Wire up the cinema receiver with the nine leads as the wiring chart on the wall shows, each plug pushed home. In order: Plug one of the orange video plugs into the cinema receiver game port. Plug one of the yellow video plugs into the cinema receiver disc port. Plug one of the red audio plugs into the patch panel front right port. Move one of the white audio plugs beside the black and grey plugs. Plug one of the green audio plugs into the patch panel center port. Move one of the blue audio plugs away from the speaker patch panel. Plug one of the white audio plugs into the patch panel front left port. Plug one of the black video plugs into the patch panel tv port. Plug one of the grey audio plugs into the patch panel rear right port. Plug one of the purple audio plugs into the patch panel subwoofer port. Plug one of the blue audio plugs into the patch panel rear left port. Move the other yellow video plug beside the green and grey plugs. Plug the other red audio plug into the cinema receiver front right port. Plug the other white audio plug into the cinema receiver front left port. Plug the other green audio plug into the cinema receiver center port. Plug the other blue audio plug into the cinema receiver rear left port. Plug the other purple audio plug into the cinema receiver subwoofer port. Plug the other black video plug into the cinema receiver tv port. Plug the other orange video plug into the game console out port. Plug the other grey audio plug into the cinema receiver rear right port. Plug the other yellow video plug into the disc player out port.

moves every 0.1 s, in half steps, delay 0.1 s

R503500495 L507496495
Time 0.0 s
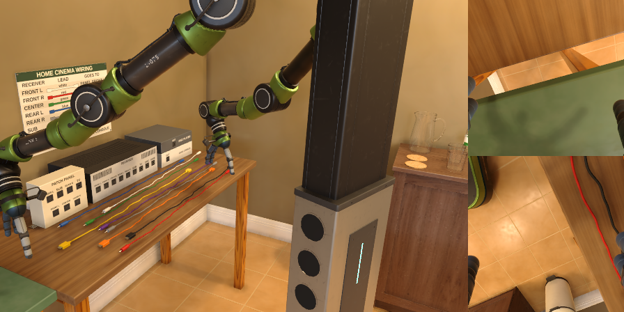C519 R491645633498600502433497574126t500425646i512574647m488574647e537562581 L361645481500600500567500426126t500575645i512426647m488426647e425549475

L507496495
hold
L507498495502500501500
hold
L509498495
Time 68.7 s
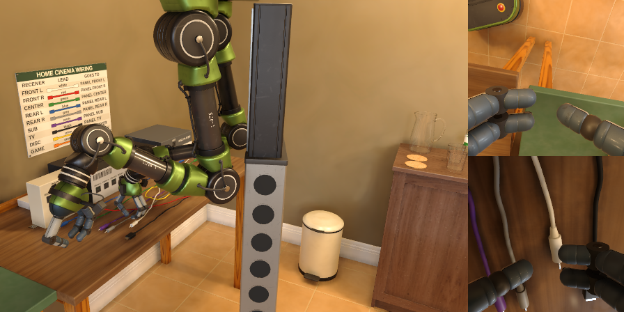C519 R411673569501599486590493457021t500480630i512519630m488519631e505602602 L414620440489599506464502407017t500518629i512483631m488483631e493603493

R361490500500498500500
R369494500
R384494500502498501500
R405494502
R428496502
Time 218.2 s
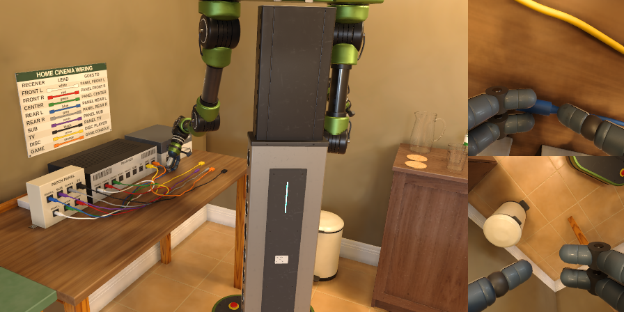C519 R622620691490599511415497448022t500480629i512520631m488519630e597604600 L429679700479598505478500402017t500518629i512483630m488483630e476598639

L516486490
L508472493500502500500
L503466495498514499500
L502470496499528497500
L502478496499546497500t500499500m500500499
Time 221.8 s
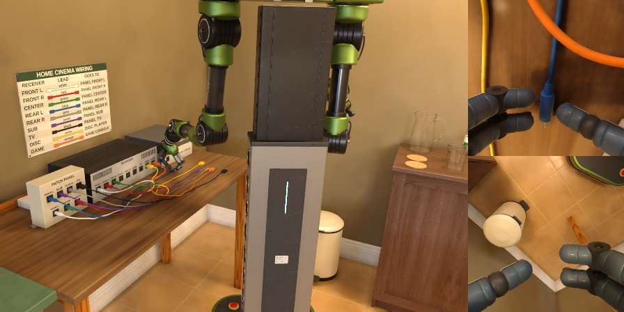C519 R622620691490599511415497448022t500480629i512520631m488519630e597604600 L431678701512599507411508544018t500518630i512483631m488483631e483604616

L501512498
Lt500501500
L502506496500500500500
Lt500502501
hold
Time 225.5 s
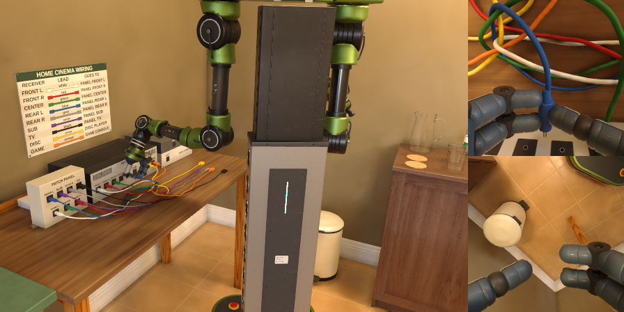C519 R622620691490599511415497448022t500480629i512520631m488519630e597604600 L399666641496599514446509416004t500510626i512488630m488489630e487605607

L474514503t500488493m500514491
Lt500491496i500513492m500511493
L496502500499500502500t500492496
Lt500491496
Lt500490495i500512493
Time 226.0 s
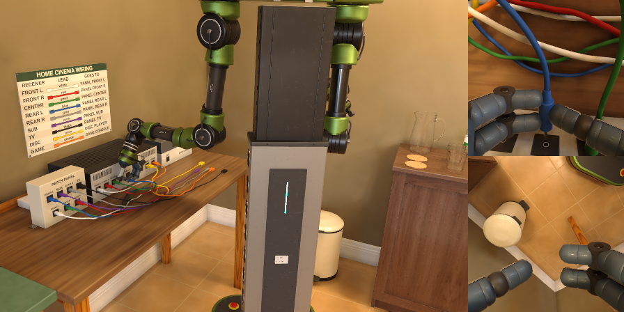C519 R622620691490599511415497448022t500480629i512520631m488519630e597604600 L393669641495599513450509414004t500511627i512489630m488490630e481604610

hold
hold
L498498499
L496498500
L495498502
L493498501500502500500
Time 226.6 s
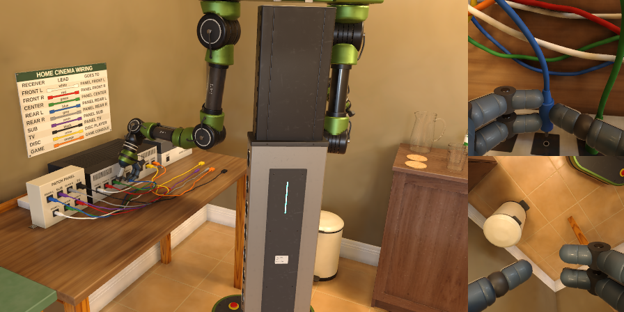C519 R622620691490599511415497448022t500480629i512520631m488519630e597604600 L393669642495599513449509414004t500511628i512489630m488490630e481604610

L492498503
L489498504
L489498504
L488498505
L488498505
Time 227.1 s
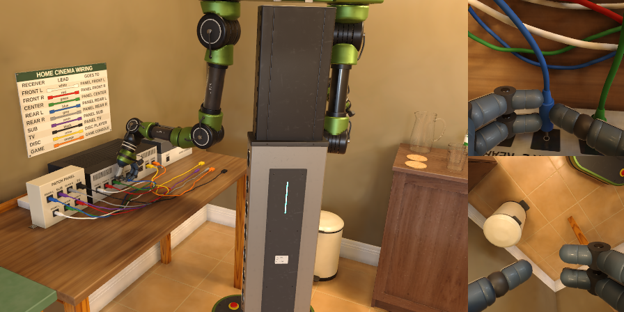C519 R622620691490599511415497448022t500480629i512520631m488519630e597604600 L391669642495599513449509415004t500511628i512489630m488490630e479604611

L488498505
L487500505t500488493i500513492m500511492
L486500506t500486491i500514491m500513491
L484500505t500485489i500516490m500514490
L483498507t500485490
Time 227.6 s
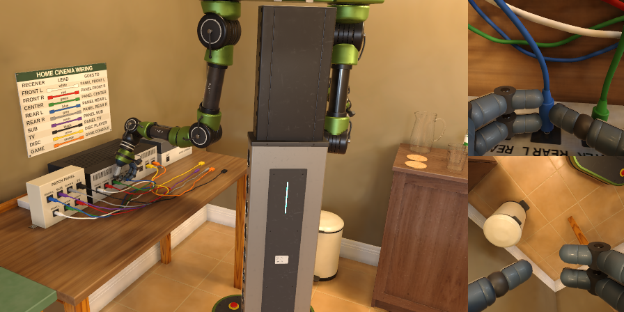C519 R622620690490599511415497448022t500480629i512520631m488519630e597604600 L389669643495599513449509415004t500511628i512489630m488490630e477604612

L480498508t500486491
L478496509t500487492
L477496511
L478498509
L486498506t500485489i500515491m500514491
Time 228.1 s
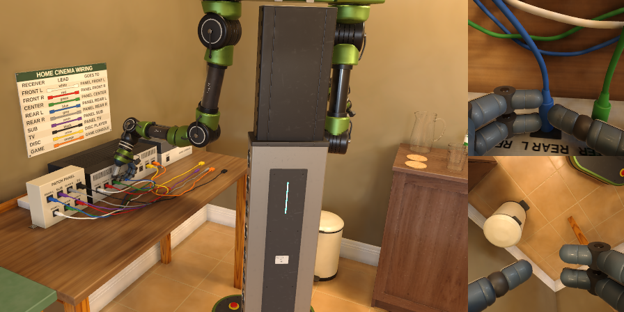C519 R622621690490599511415497448022t500480629i512520631m488519630e597604600 L387669644495599513449509415003t500510626i512489630m488490630e475604613

L489498504
L495498502
L497498501
L500498500
hold
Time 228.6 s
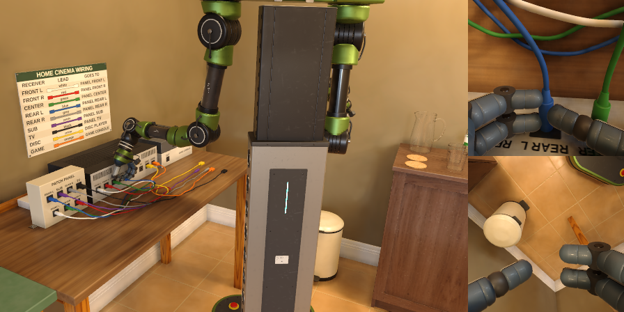C519 R622620690490599511415497448022t500480629i512520631m488519630e597604600 L387669644495599513449509415003t500510626i512489630m488490630e475604613

hold
hold
L501498498
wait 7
Lt500487491i500514492m500513492
Lt500494497i500507497m500506497
Lt500501500i500500501m500499500
Lt500502500i500498500m500498500
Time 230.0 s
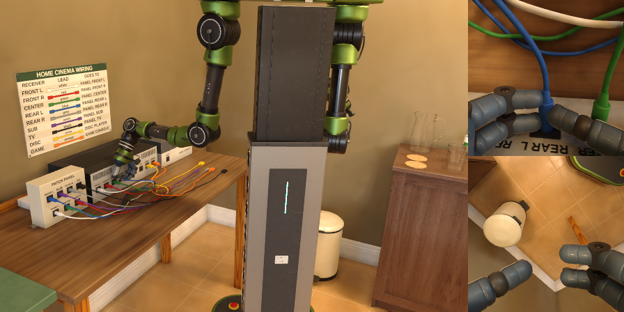C519 R622620691490599511415497448022t500480629i512520631m488519630e597604600 L388669644495599513448509415003t500510626i512489630m488490631e476604612

Lt500503500i500497499m500497500
Lt500503500i500497499m500496500
Lt500503500
Li500498500
Lt500501501i500498500m500498500
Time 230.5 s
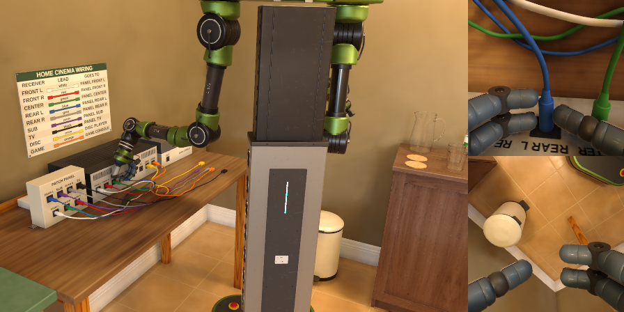C519 R622620691490599511415497448022t500480629i512520631m488519630e597604600 L387669644495599513449509415013t500515626i512485631m488485631e476604612

L507488495t500502502m500498500
L514476494t500502502
L533462496500506500500t500502502
L553452506500514500500
L579458530500528500500t500501501
L601472561500544500500
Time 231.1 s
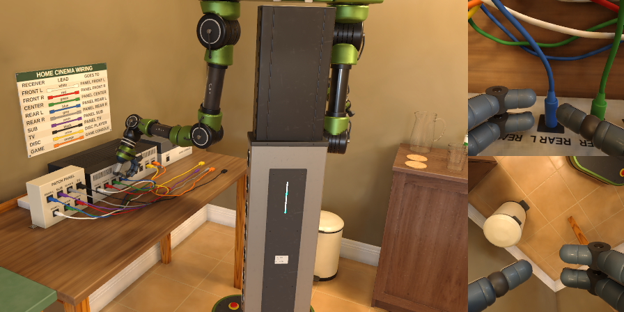C519 R622620691490599511415498448022t500480629i512520631m488519630e597604600 L391664644495599513446508416017t500517629i512483631m488483631e480604611

L617488585500560500500
L623500599502570501500
L621506602502576501500
L618508601503578499500
L614510599503578499500
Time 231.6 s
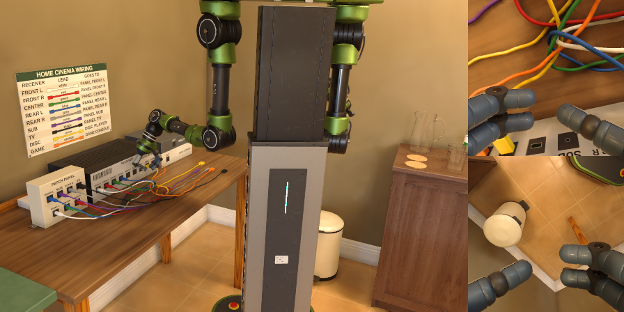C519 R622620691490599511415497448022t500480629i512520631m488519630e597604600 L413662660499599513419507442017t500518629i512483631m488483631e491605604

L610510597503578499500
L612512598503580499500
L613514601503580499500
L615520602502578501500
L614524603502574501500
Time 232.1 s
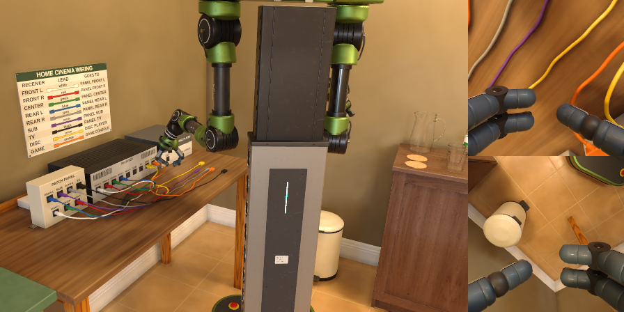C519 R622620691490599511415497448022t500480629i512520631m488519630e597604600 L435664679506599512401507492017t500518629i512483631m488483631e493605600

L607524595503564499500
L596522586503554499500
L577520569503540499500
L560516554503530499500
L539510533
